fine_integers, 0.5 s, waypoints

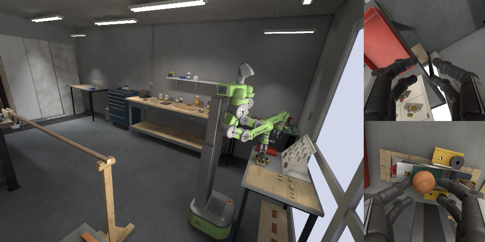R 319 141 73, 0 0 -100, 22 -97 0, 46, tips 18 -31 147, 18 31 147, -18 30 147, -18 -30 147. L 441 476 135, 0 0 -100, 54 84 -1, 26, tips 18 21 146, 18 -21 147, -18 -21 147, -18 21 147. Base. Camera 278 -1432 766, -44 84 -32, 87 49 8
31911,14081,7254,31183,3521,-23,4585,1836,-3099,14704,1842,3086,14701,-1842,3011,14680,-1842,-3039,14658,44108,47569,13488,-8921,-30099,76,2561,1842,2100,14630,1842,-2060,14665,-1842,-2061,14665,-1842,2058,14667,0,0,0

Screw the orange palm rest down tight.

32987,12774,7235,25755,17930,-41,4594,1836,-3042,14703,1842,3133,14701,-1842,2993,14651,-1842,-3015,14652,44122,47578,13482,-8919,-30093,57,2554,1842,2113,14631,1842,-2095,14675,-1842,-2095,14675,-1842,2092,14676,-9,0,0
